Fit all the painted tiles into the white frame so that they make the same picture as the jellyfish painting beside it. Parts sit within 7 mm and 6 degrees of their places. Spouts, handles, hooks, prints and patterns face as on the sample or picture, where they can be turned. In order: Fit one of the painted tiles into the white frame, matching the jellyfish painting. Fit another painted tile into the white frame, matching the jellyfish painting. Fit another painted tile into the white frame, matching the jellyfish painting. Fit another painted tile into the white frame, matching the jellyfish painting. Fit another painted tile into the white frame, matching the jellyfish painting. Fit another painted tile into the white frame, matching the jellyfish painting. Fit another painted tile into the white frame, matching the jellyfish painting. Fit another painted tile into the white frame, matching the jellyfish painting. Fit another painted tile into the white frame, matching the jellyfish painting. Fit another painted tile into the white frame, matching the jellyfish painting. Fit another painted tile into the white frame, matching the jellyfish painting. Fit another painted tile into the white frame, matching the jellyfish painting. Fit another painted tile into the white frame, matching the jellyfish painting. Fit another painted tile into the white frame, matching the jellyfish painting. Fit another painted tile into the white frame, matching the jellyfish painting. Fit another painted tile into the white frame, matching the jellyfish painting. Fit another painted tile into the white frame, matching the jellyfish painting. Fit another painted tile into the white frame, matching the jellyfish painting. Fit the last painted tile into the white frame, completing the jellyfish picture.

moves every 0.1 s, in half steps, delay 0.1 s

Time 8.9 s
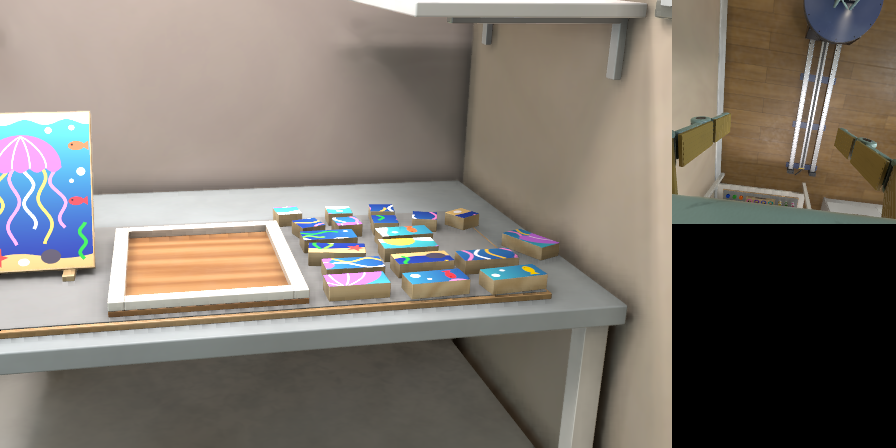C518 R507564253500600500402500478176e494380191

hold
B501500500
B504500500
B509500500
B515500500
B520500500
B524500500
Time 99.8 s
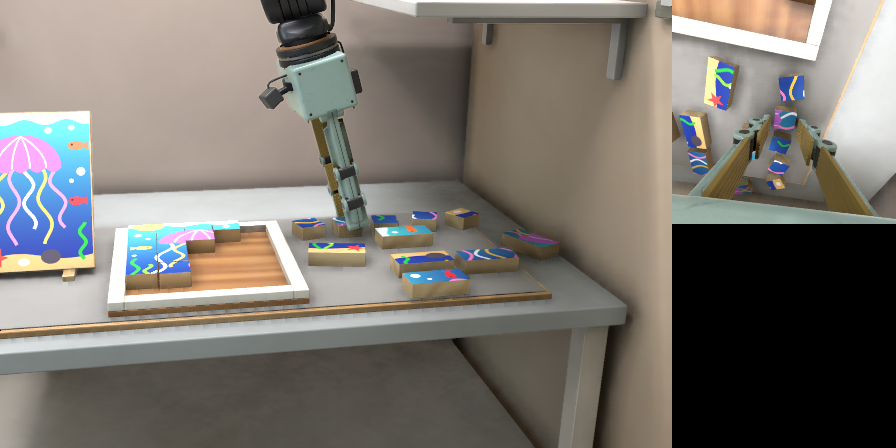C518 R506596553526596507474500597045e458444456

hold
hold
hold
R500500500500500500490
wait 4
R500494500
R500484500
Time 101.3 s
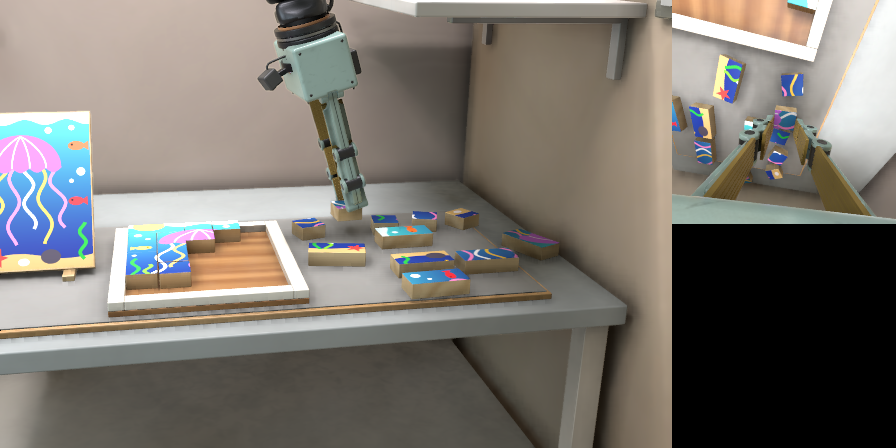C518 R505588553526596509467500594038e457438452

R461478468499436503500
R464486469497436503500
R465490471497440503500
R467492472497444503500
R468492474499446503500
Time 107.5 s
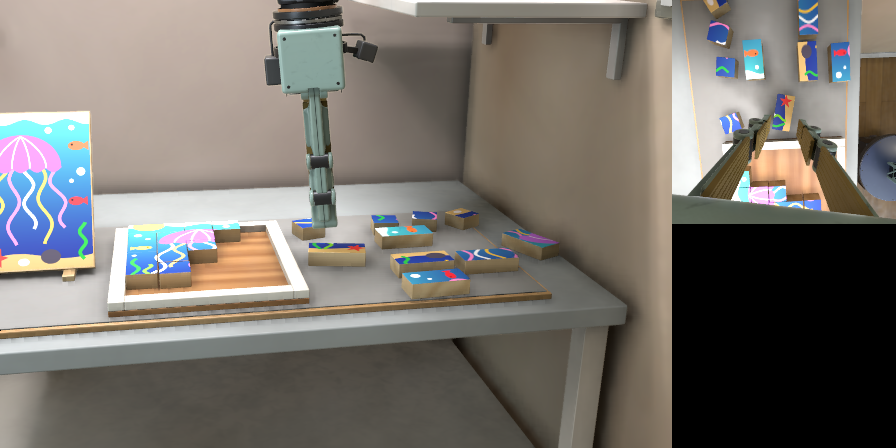C518 R499587522512599500502500400050e462422440

R519532503
R503520501501500493500
R501510502
R500504500
R500502500
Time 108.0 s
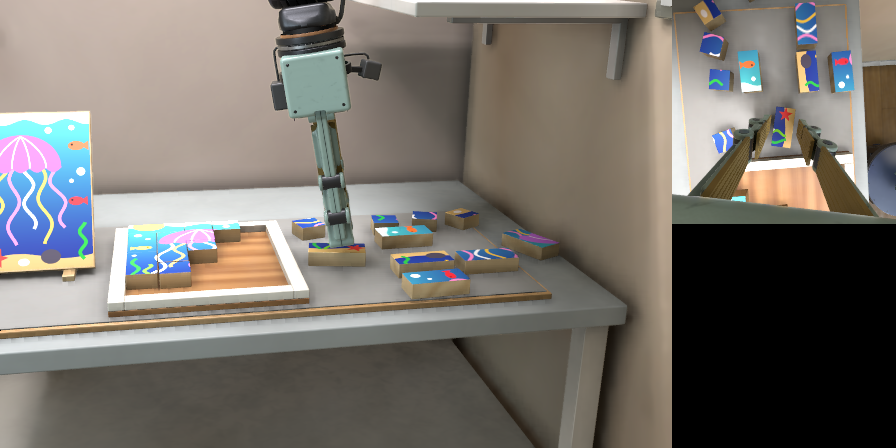C518 R502592522517599500501500400050e462425442

hold
hold
hold
R500504500
R500508500
R500510500
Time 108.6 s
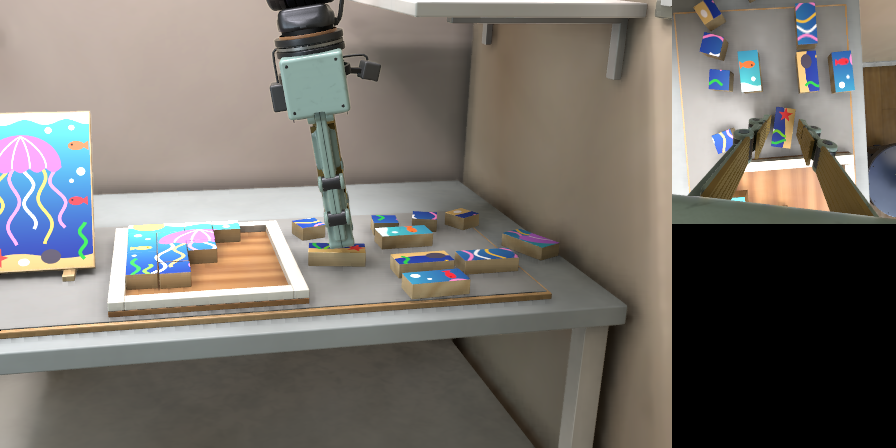C518 R502593522517598500501500400050e461425443

R499510498
R499510498
R500510500
R500510500
R500508500
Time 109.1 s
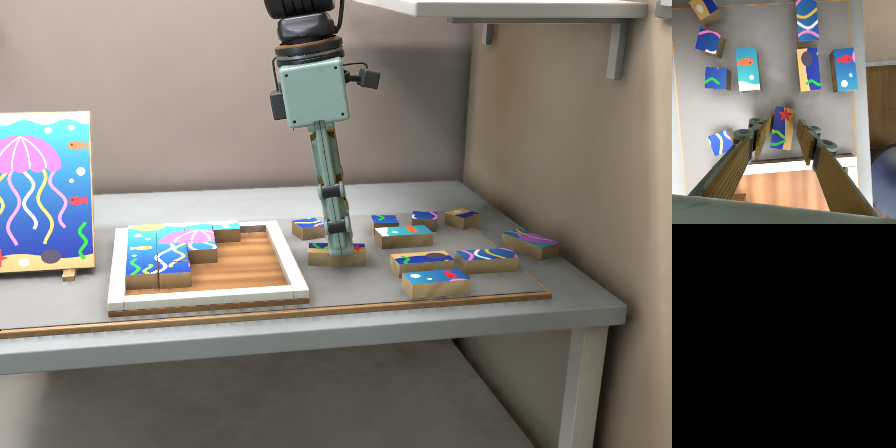C518 R501595522517598500501500400050e462426444

R500506500
hold
R500500500500500500482
hold
R500500500
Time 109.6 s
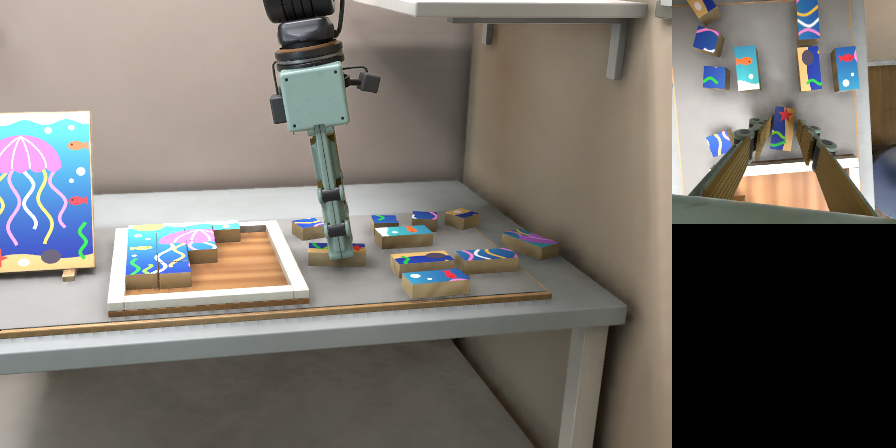C518 R501596522517598500501500400044e462427444

hold
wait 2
R500494500500500500490
R500484500
R500468500
R497456497
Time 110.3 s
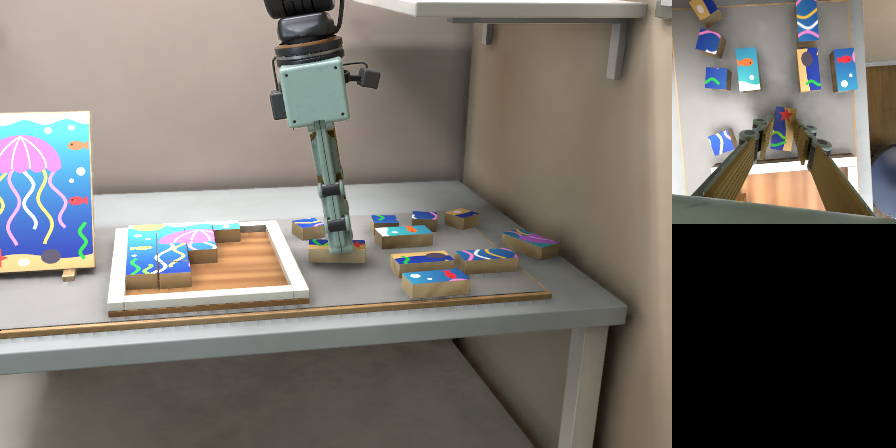C518 R502593522518598501501500400038e461425443

R479450485498498501500
R455452469498496501500
R428460450500492500500
R410470437498490501500
R400478431498490501500
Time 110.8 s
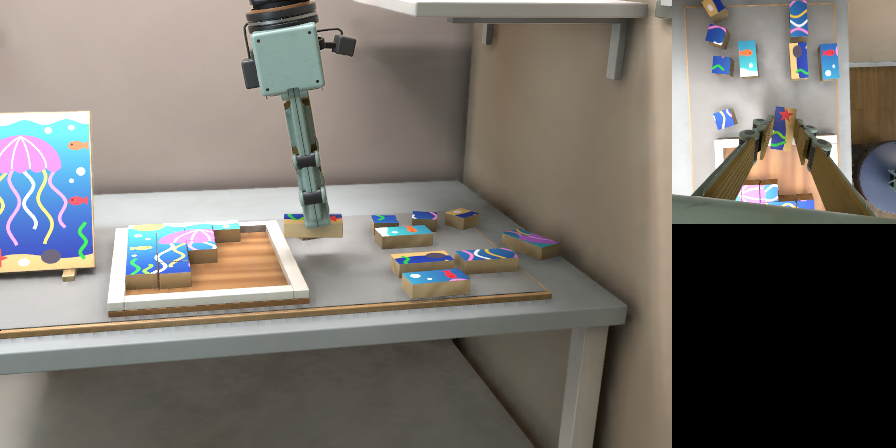C518 R491583514518598503505502400038e456415436

R398486429496490502500
R397492428494490502500
R397496428494490502500
R400502429494490502500
R402508430497490503500
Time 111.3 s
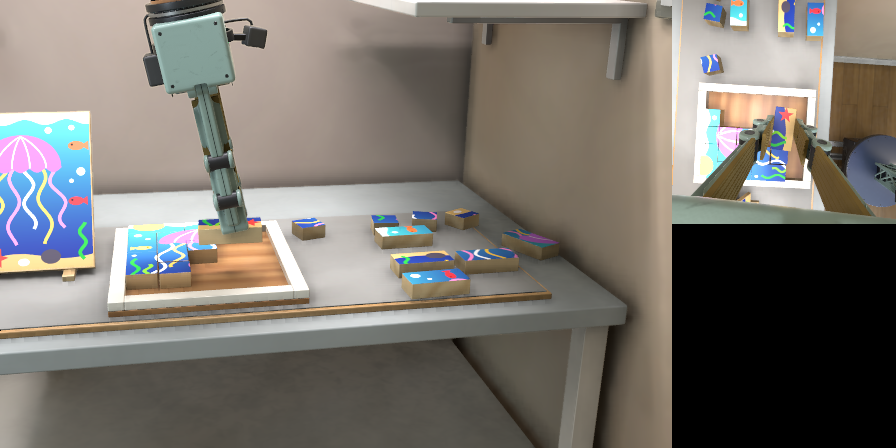C518 R464580496519598504515501401038e440401427

R415518440495490504500
R434524454
R461528473495496504500
R482528488
R497522497
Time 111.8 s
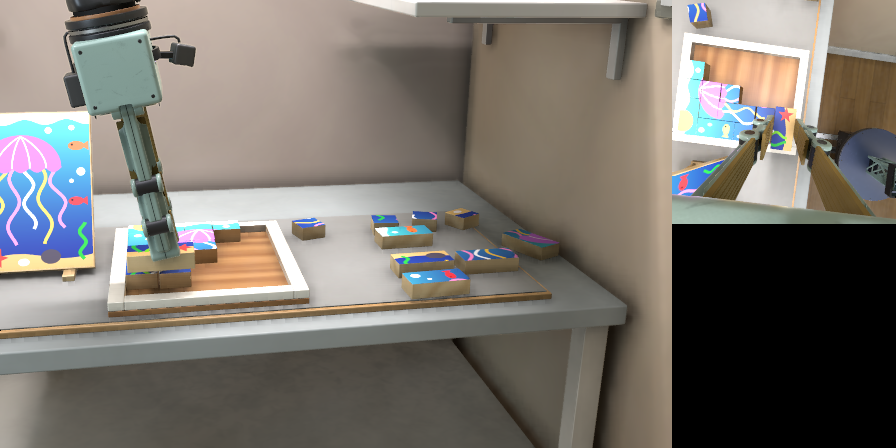C518 R447585484518598504521500402038e428397424

R500514500
hold
hold
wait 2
R501504502502500499500
R501508502
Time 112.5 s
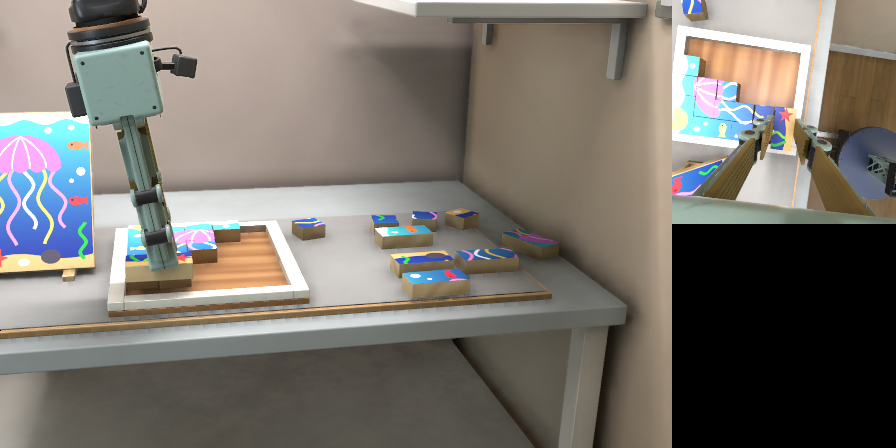C518 R447587484517599504521500402038e429399426

R500512500
R500512500
R500510504
R499508507
R499508507
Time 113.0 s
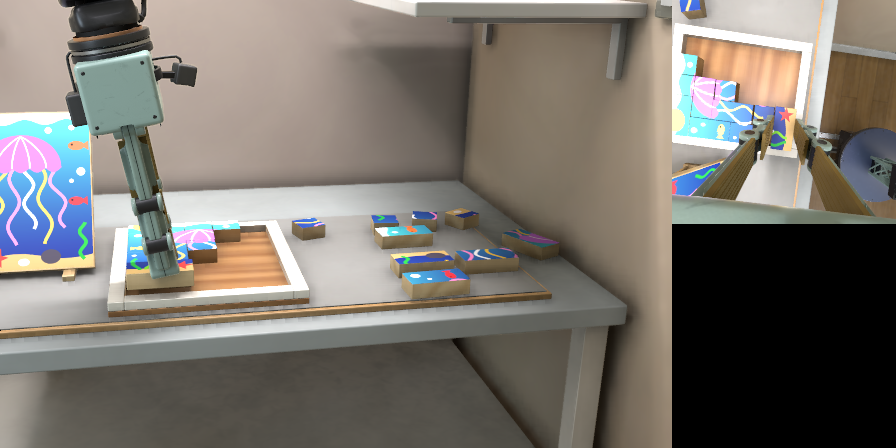C518 R447590484517598504521500402038e429401428

R495508504
R494508500
R496508500
R500508500500500500510
R502506499500500500505
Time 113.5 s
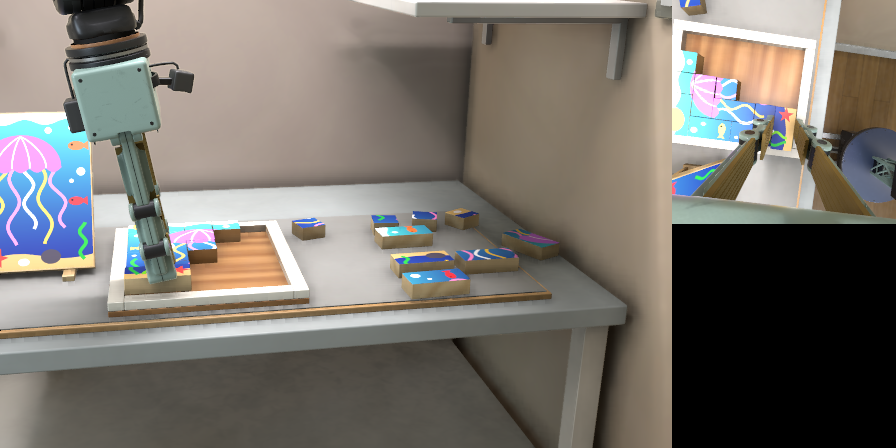C518 R446592485517598504521501402038e428403430

hold
hold
hold
hold
hold
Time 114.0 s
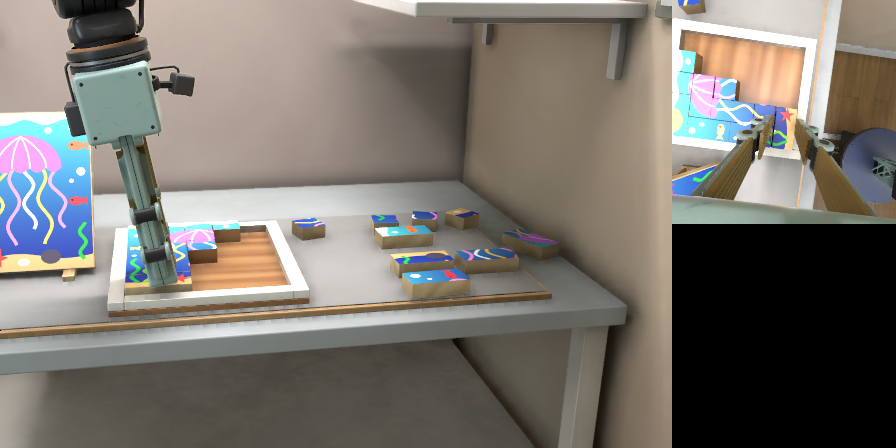C518 R446593485517598504521501402043e428403430

R500494500
R503486501
R516476508500498496500
R538472519501496491540
R573472535503494486540
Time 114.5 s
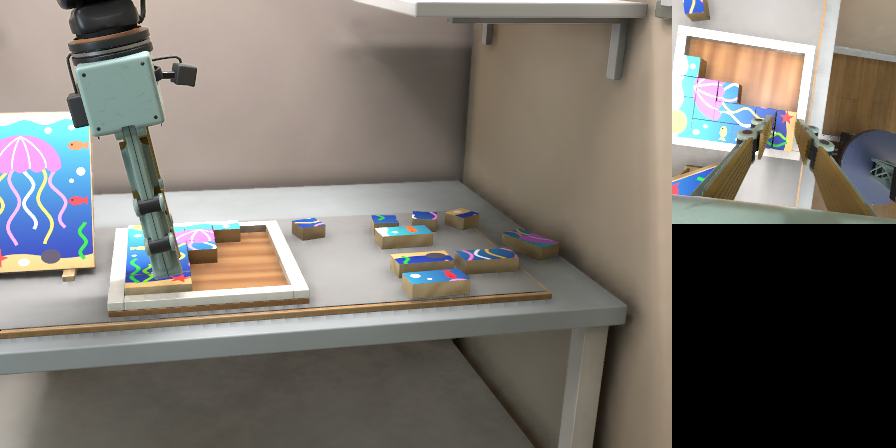C518 R449589486519598505522500403043e429402429

R602474549506492478540
R616480556507490475540
R619484557508488473528
R623490558509488470500
R621492559511488469500
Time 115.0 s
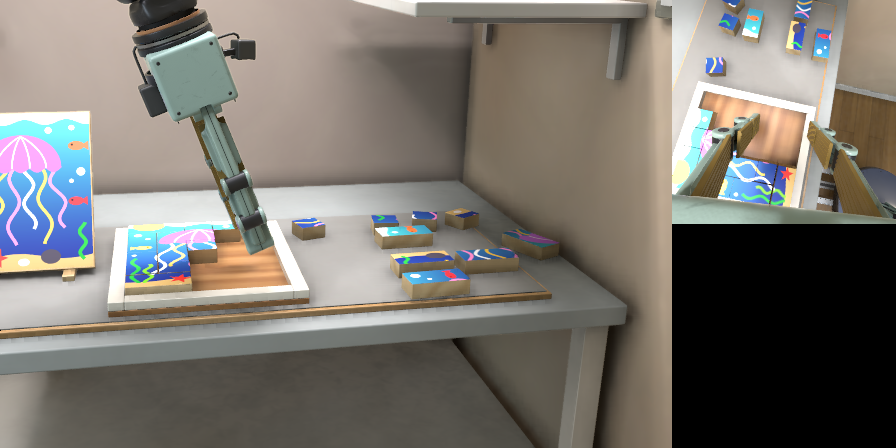C518 R475584498534593511530500405091e437403429

R619492559512488471500
R619494557512488471500
R619498557514488471500
R621498559514488471500
R622500556515488472500
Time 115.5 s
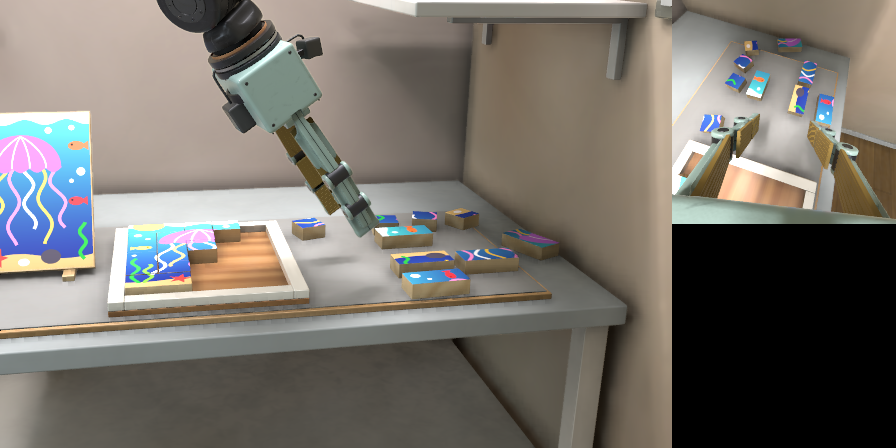C518 R510583514553581524541500409091e450413436

R621502559515488472500
R620504557515488472500
R621506559517488472500
R622508556517488474500
R623512558517488474500
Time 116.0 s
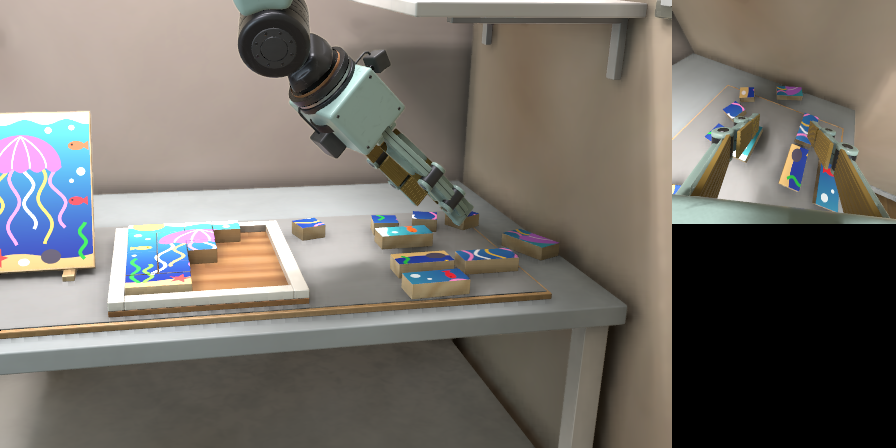C518 R538584527565568535548500412091e462423441

R622514556517486474500
R618520556518486475500
R606524548517488478500
R586528541516490481500
R554530526512492487500
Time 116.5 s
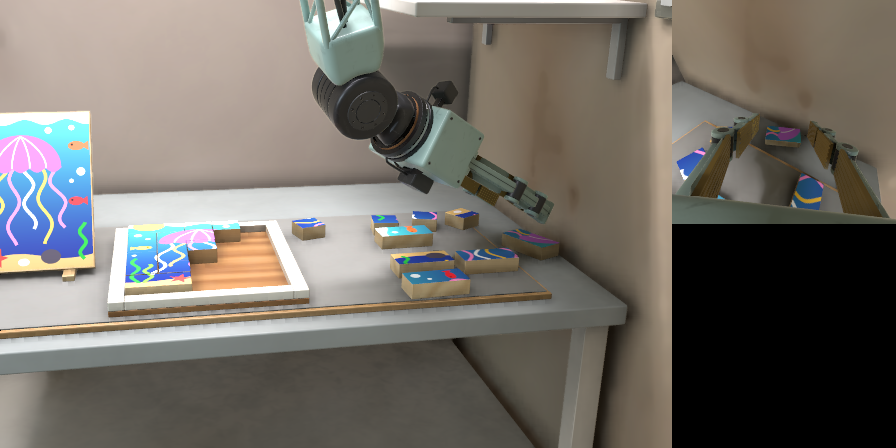C518 R568588541572550548556500417091e480442446

R526530511
R507522501
R501514502
hold
R498504501
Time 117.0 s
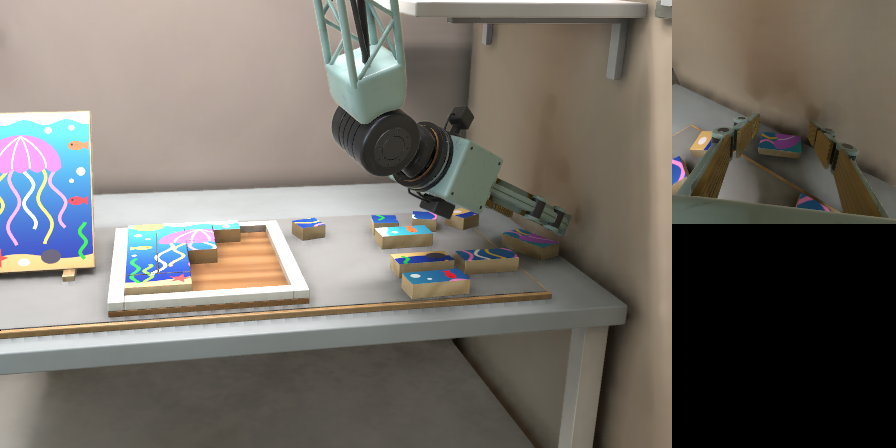C518 R573594543572545552558500419091e487452449

hold
hold
hold
R500504500
R498510501
R498514501
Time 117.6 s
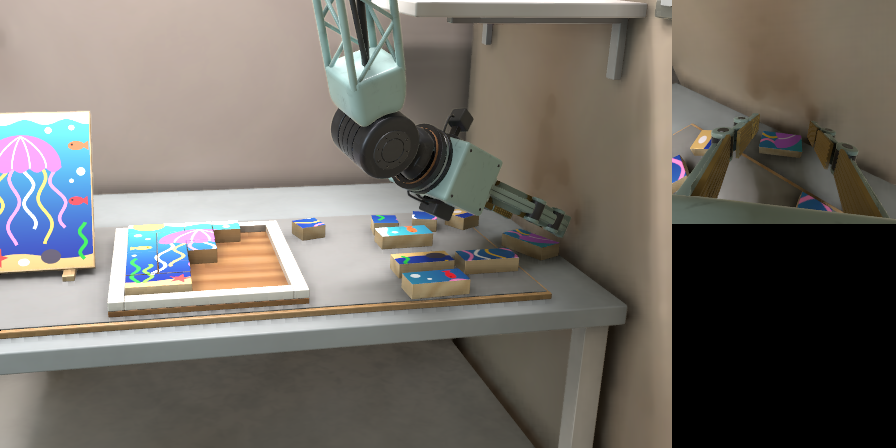C518 R573594543572545552558501419091e487452449

R497512499
R499512498499500498500
R500512500
R501512502
R500510500
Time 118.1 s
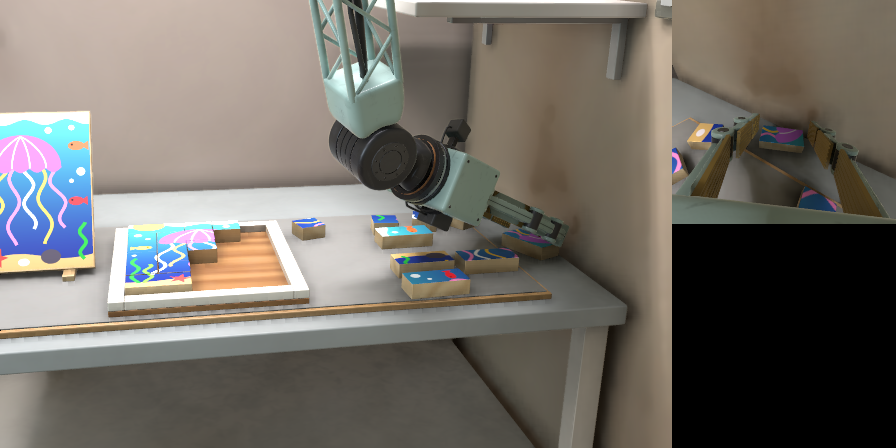C518 R573598543573545552558500419091e487455450

R500510500
R500512500
R500508500
hold
hold
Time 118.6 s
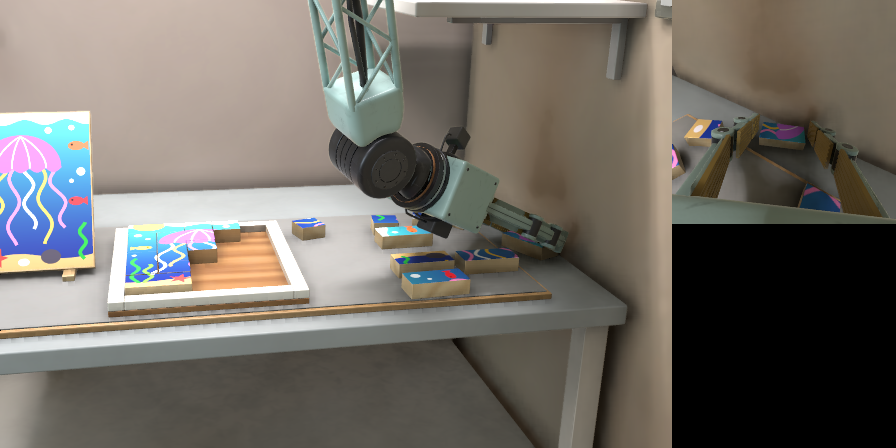C518 R573600543573545552558500419091e487457451

R500500500500498500482
hold
hold
hold
hold
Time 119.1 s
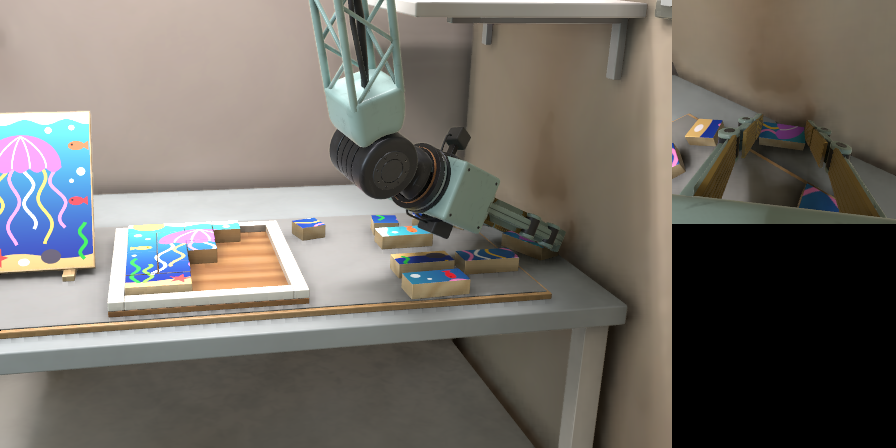C518 R573600543572545553559500419079e488457451

R500502500
hold
R500502500500500500490
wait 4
R500494500
R500484500
R500468500
R495458498501504502500
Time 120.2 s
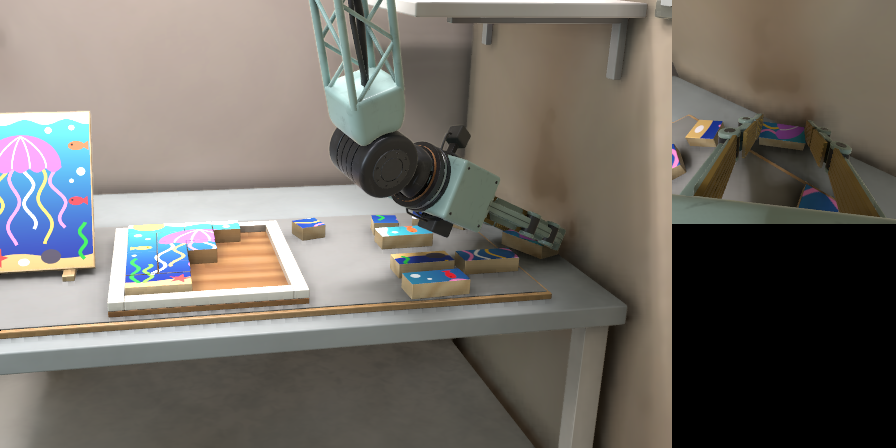C518 R573599543572544553559500419079e488456451

R475454491508520503500
R451458481515538505500
R435464473519552505500
R430466466520558507500
R425466464522560506500
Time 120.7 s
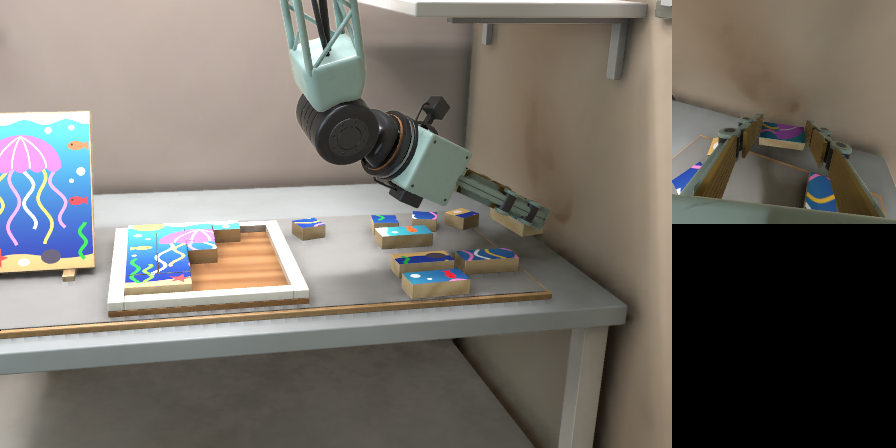C518 R564589540580543542542511410079e476448452

R424466462522562506500
R425468459524564505500
R426466457524564505500
R424466456524564505500
R425466455525564507500
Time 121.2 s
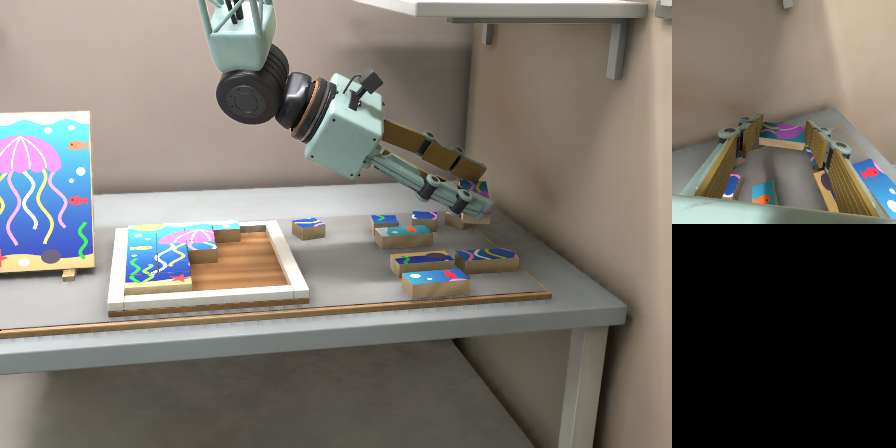C518 R546580530590544507491533406079e454446458

R427466454525566507500
R428468451527566508500
R428468450527566508500
R429468449525566509500
R431468448525568509500
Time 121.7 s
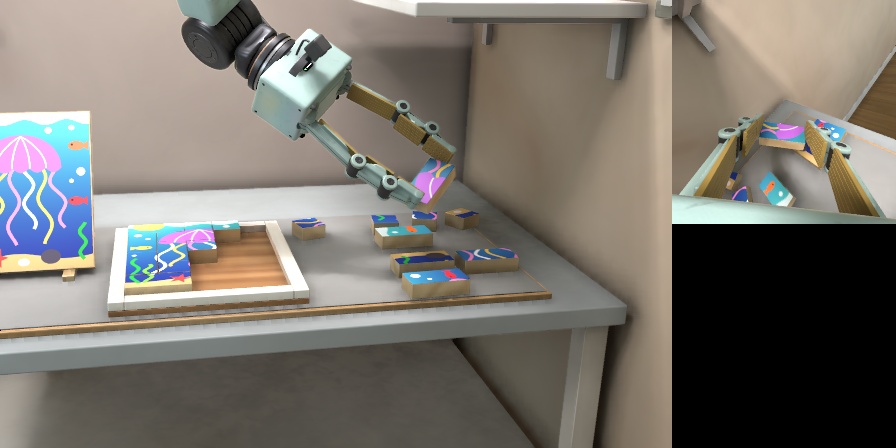C518 R527571518580553472443551435079e445444458

R433470447526568511500
R435470447527568513500
R435468447525568514500
R438472448526568515500
R439474447526568517500
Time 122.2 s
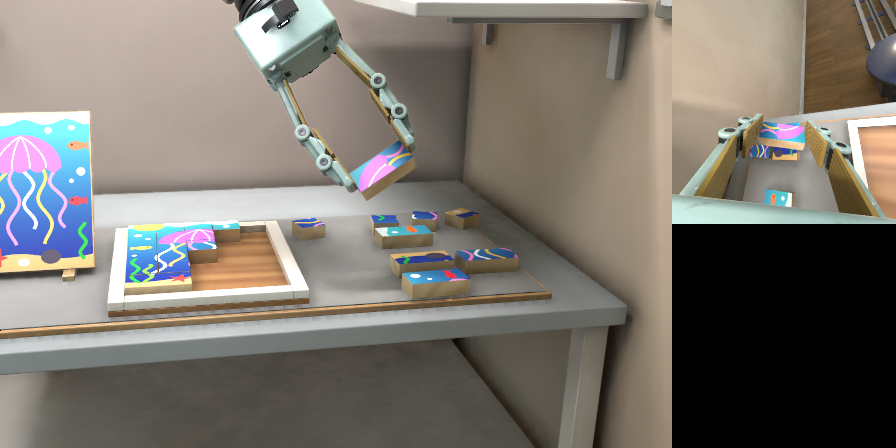C518 R510563504552569449417555489079e448436453

R439476447525568520500
R440478449526568522500
R442482452527568524500
R444486452528568525500
R445490455527566528500
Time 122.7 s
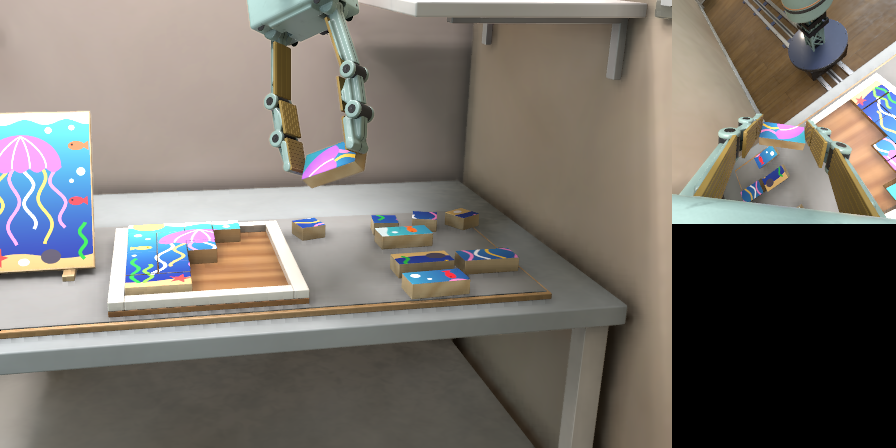C518 R494557491511586450422539548079e457419440

R447494459525566531500
R448498467524564533500
R452504472523564536500
R456514481522562538500
R459522491521558541500
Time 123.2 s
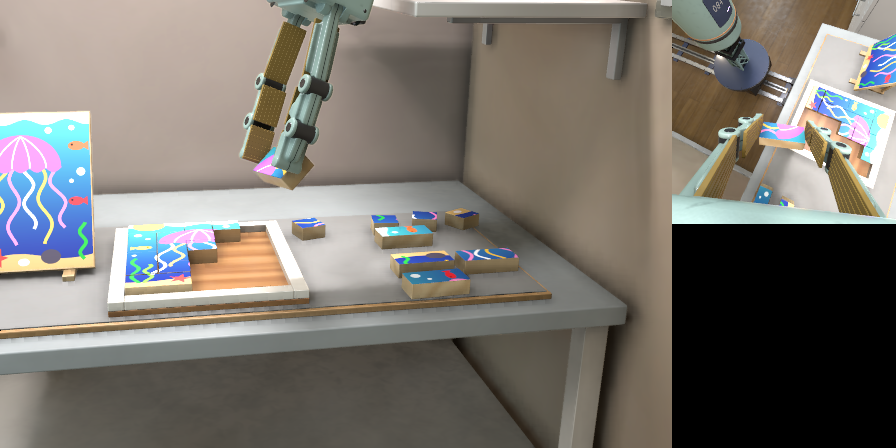C518 R480557482468592476456509589079e469403420

R465532504518554544500
R470542517515552548500
R478556537510550550500
R486564551506544552500
R494568561502534547500
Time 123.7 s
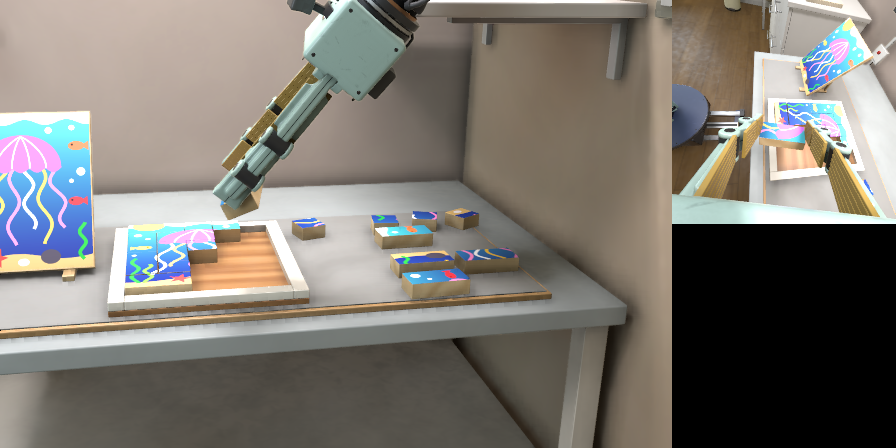C518 R471566484434574511503488599079e488409416

R500568565500528543500
R505564565497522536500
R509564563496518532500
R507552549496514523500
R504540531497510514500
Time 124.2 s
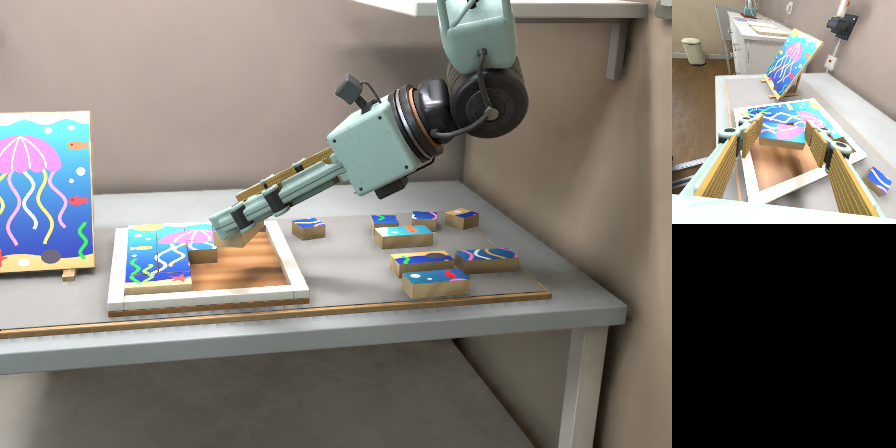C518 R472584501415547524527499596079e508445432

R503522512
R502514506
R501508502
hold
R500500500500500500500
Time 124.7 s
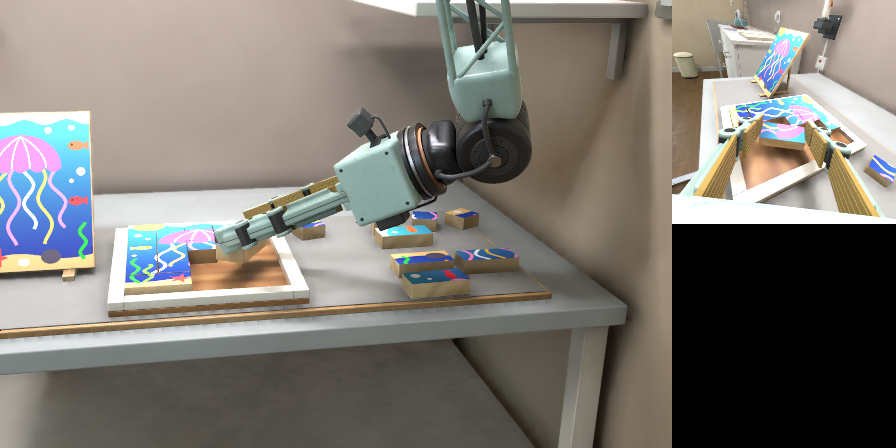C518 R472588504414543527530500595079e509449434

hold
R500500500
R500504500
R500506500
R500512500
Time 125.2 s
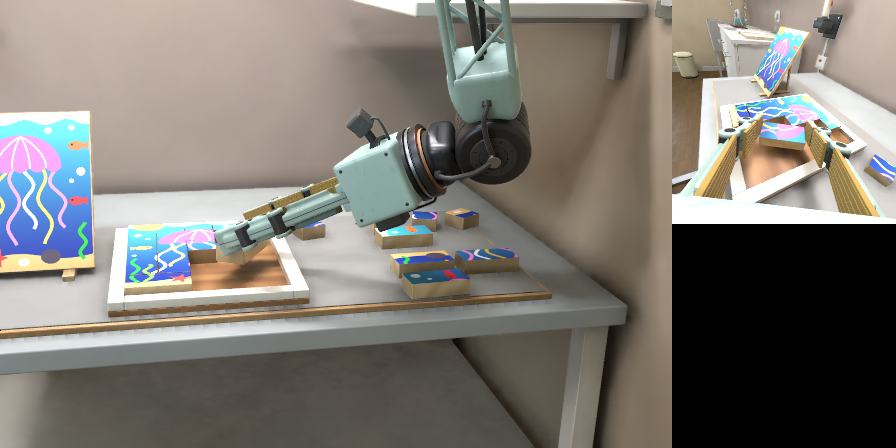C518 R472589504414544527530500595079e509449434

R500520500
R500526500
R500526500
R500520500
R500514500502500499510
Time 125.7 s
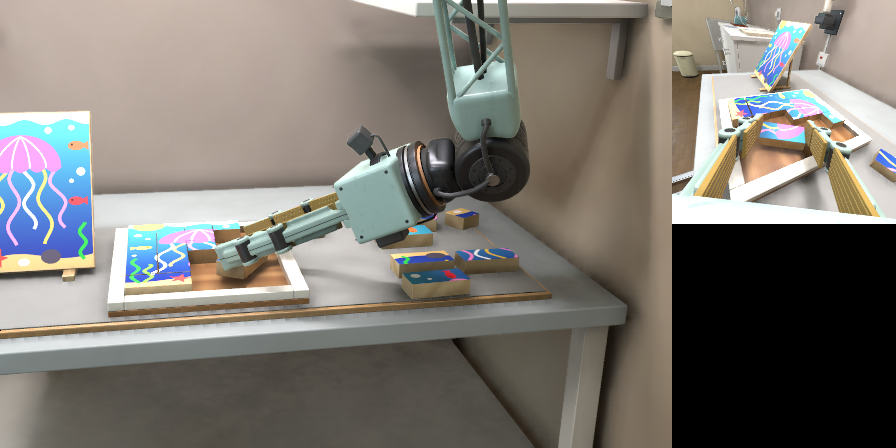C518 R472594504414543527530500595079e510454435

R500506500502500499509
hold
R500500500
hold
hold
R500494500
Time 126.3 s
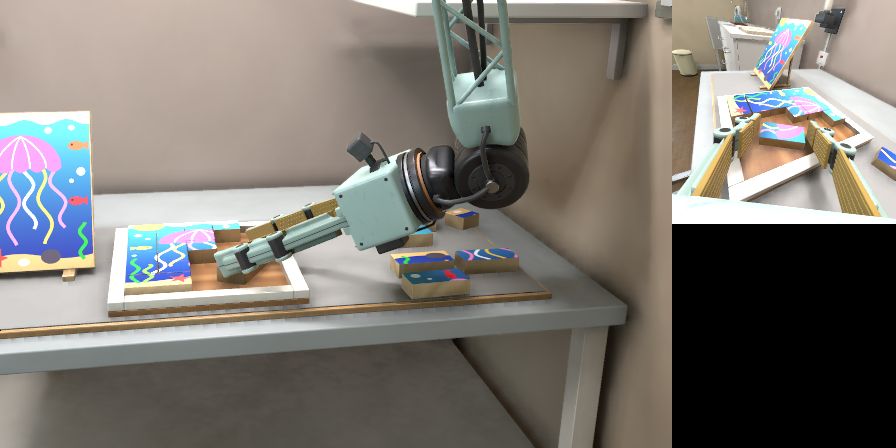C518 R472596504414543527530499595088e511455436

R499486498
R491478495499500498500
R480474489498500496463
R450476473498496490500
R422480456496492484500
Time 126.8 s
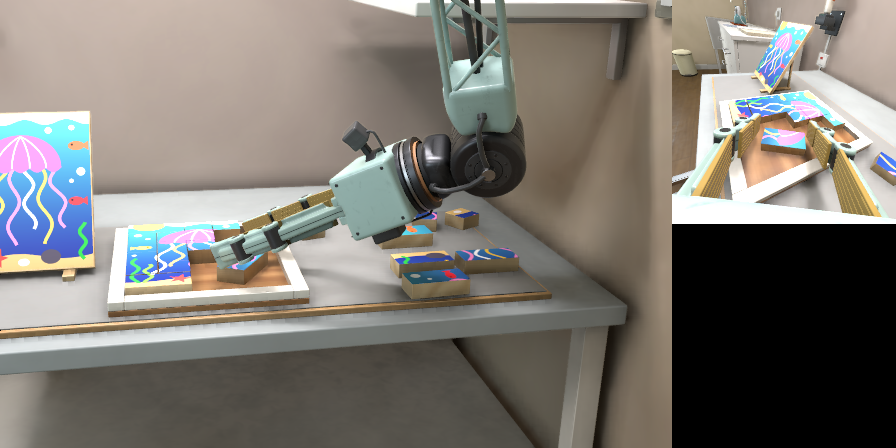C518 R470592503415544528530499595088e509451435

R401480448495484476500
R401482448494476470500
R415484457496466465500
R433488469497458460500
R460490486498450458500
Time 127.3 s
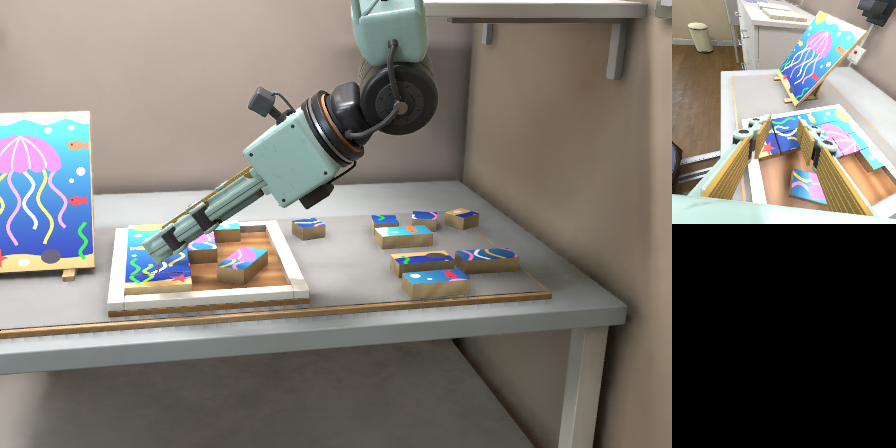C518 R448587491423562515516496599051e488429434

R480490499502446456500
R505492513504442457500
R518494518507440458500
R533498528510440461500
R541500531515440462500
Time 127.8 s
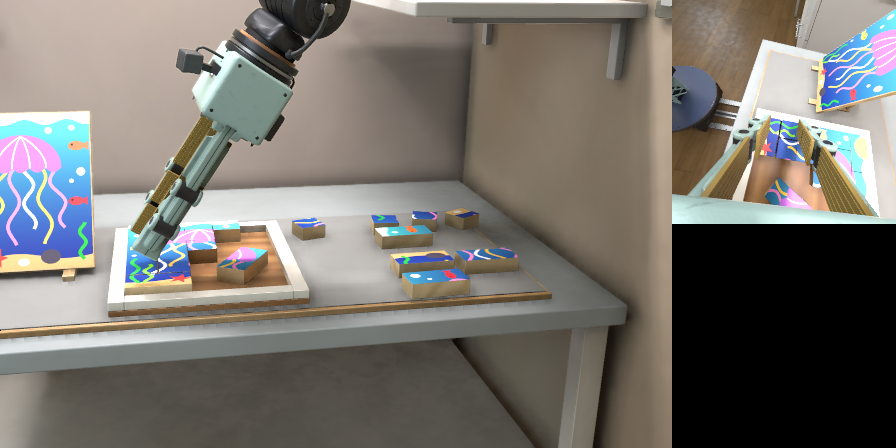C518 R444585491449585488469495595051e464417436

R550502533518440465500
R555502534521440466500
R564506534524440469500
R565508536525438472500
R566512534527442476500
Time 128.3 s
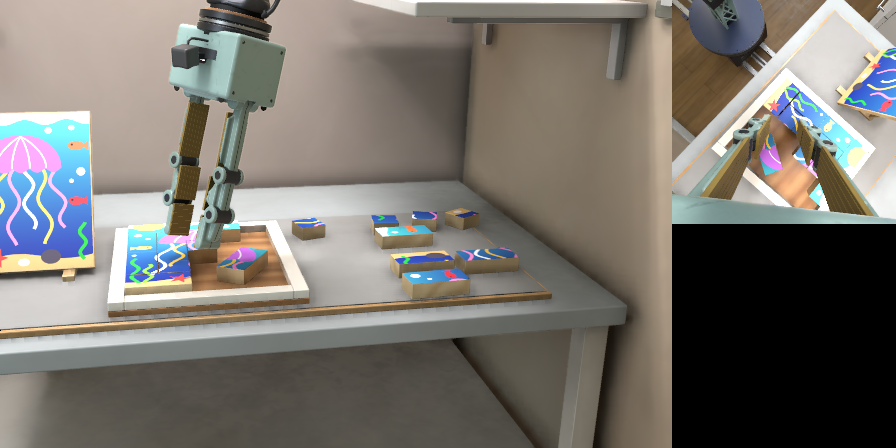C518 R457585498483597485424497565051e452414436

R560514530527448481500
R542518519520464485500
R526520511511480491500
R510518504
R505510502
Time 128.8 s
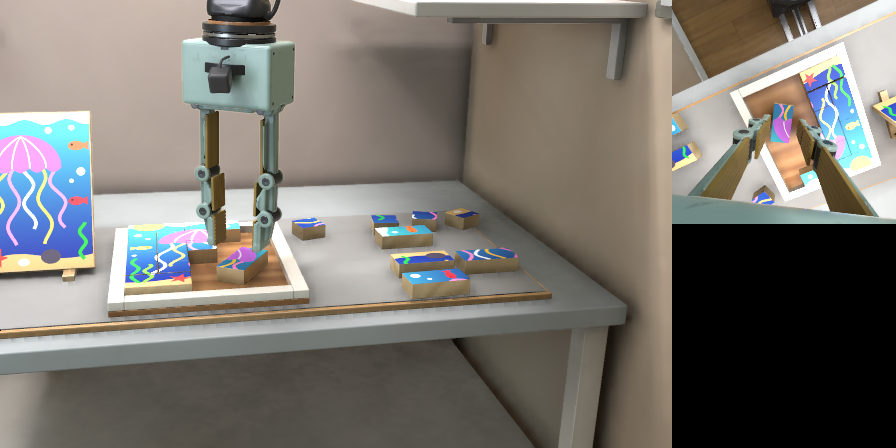C518 R469590504498600499405499531051e452412435

R501504502501500497500
hold
hold
hold
R502506499
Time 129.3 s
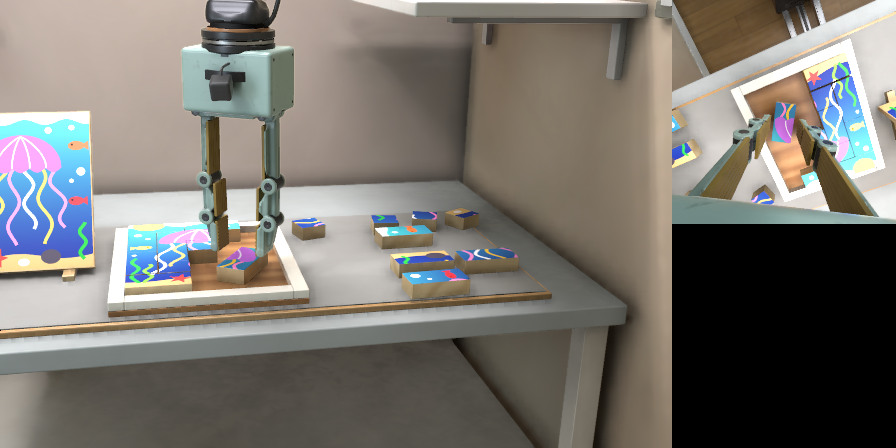C518 R469591505500600500405500531051e452412435

R502510499
R502512499
R500512500500498500500
R500512500
R500512500
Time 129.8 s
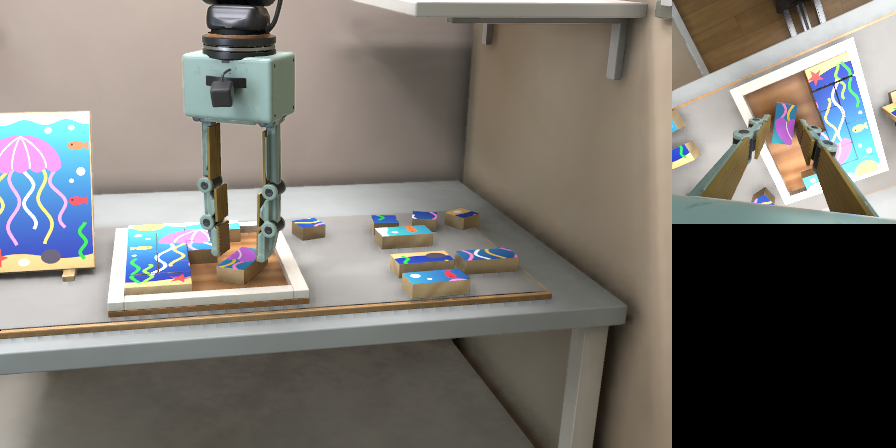C518 R470593505500600500405500530051e452414436

R500506500
hold
R500500500
R500500500500500500481
R500502500
hold
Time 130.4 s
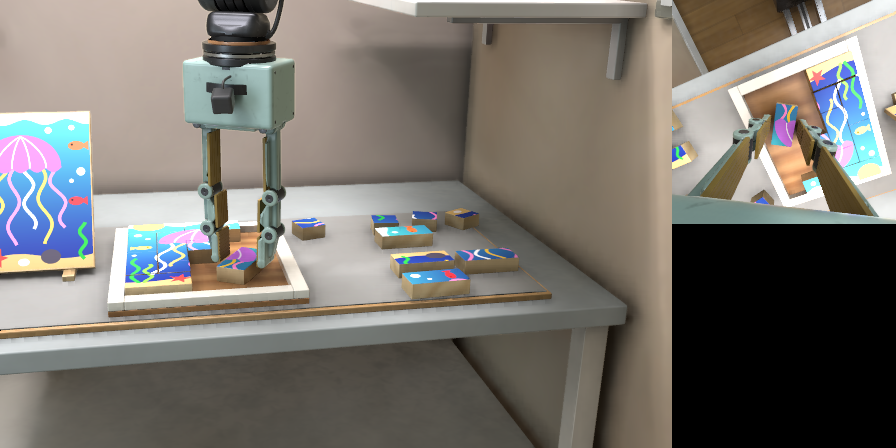C518 R470595505500600500405500530051e452415437

hold
hold
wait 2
R500500500502500499490
hold
hold
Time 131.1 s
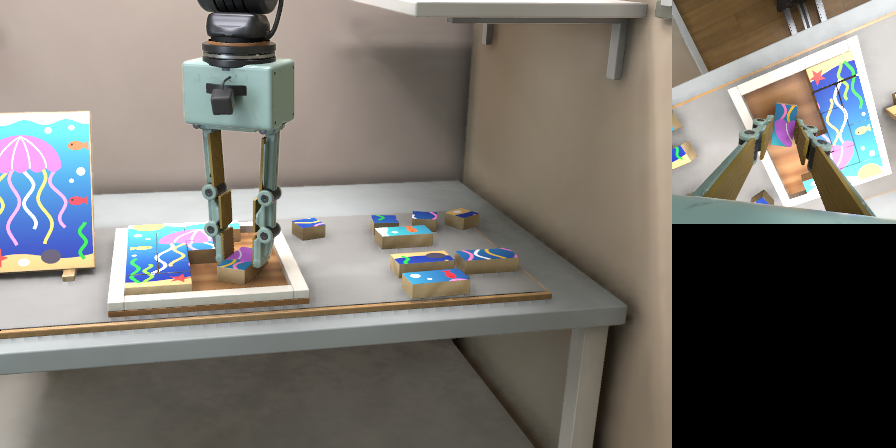C518 R470595505500600501405500530038e452415437

hold
hold
hold
R500492500
R500482500
R498460505500496500500
